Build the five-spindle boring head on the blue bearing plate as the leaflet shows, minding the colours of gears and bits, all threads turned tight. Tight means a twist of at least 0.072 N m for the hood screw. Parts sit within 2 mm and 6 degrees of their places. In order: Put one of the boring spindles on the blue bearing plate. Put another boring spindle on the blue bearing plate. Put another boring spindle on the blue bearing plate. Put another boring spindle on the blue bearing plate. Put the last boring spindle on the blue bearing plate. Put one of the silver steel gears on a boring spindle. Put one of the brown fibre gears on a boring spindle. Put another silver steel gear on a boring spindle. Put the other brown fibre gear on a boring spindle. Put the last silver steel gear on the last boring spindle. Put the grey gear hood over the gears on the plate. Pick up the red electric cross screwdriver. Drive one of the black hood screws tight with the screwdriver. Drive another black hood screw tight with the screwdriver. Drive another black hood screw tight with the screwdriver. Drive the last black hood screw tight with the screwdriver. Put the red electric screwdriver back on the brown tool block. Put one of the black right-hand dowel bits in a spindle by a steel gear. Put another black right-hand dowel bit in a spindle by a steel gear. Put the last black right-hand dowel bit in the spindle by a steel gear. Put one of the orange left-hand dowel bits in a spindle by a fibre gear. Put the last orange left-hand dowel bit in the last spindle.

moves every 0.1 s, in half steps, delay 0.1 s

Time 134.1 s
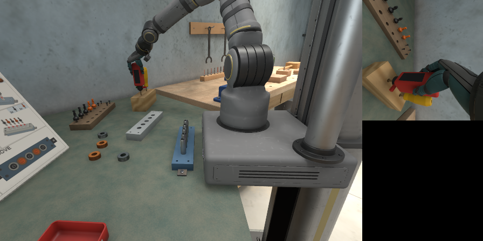C523 R446530473506586551402495521037t510520607i521569608m501569611e532461408

R499498498
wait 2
R500500500t500511498i500491500m500490499
Rt500504500i500497500m500496500
Rt500500499i500501500m500501500
Rt500501500i500502500m500502500
Rt500500499i500503500m499503499
Rt500499500m499503499
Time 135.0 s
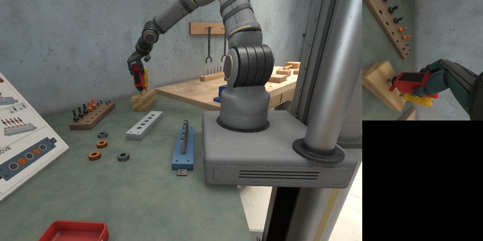C523 R446531473506586551402495521040t510517607i521569608m501570612e532461408

Rt501497498i500506499m501503497
Rt502490497i499512498m503505496
Rt502484497i499514497m504506496
Ri499512497m503506497
R498498501t501493500i500508498m502502498
R498490501
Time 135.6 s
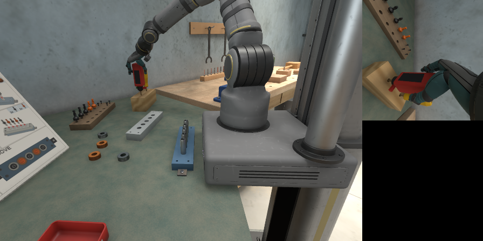C523 R446530473506586551402495521062t512505604i520583606m504577607e532461408

R500478500
R500456500t500501500i500501499m500499500
R500438500i500501500
R500424500
R500424500
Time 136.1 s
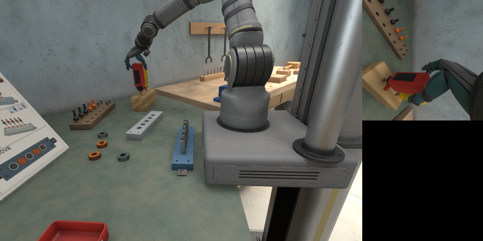C523 R446524473506586551402495521068t513502604i520588604m505577605e534460408

R500438500
R498458501
R498478501
hold
hold
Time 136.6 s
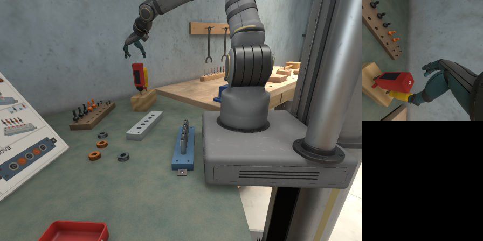C523 R446512473506586551402495521069t512502604i520589604m505577605e536460407

Ri500499500
Ri500498501
Ri500497501 B499500500
Ri500496501 B493503500
R500500500i500495500 B480508500
Ri500496500 B465515499
Ri500496500 B453520499
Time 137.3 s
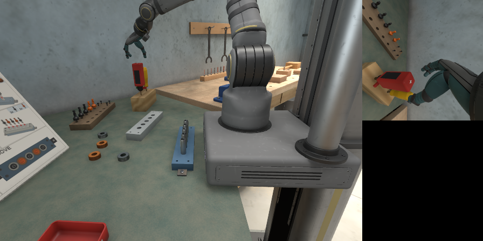C523 R447512472507586551402495521066t512502604i520585606m505577605e539460405

Ri500496500 B446523498
Ri500495500 B443524498
B444523498
B450520499
B461516499
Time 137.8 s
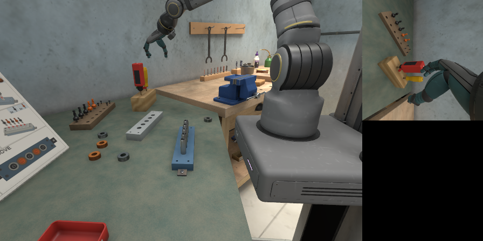C523 R475511458507586551402495522062t512502604i520577605m505577605e564460392

B474511500
B489507500
B498512500
B501525500
B500538500
